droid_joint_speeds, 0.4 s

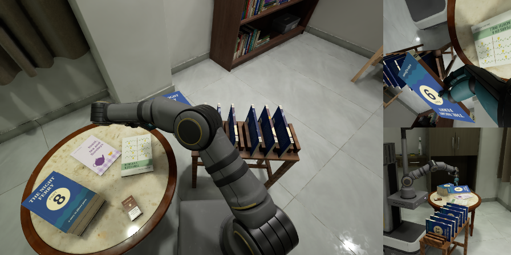R joints -28 56 40 68 -73 101 -48, 462 238 708, 51 -86 -7, -4 6 -100, 6, tips 13 29 104, 19 48 105, 7 47 105. Torso joints 270. Base. Camera 15 154 1234, 60 -3 -80, -5 -100 0

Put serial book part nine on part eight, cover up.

[0.00, 0.00, 0.00, 0.00, 0.00, 0.00, 0.00, 1.00, 0.000, 0.000, 0.000, 0.000, 0.000, 0.000, 0.000, 0.000, 0.000, 0.000, -0.057, 0.166, 0.431]
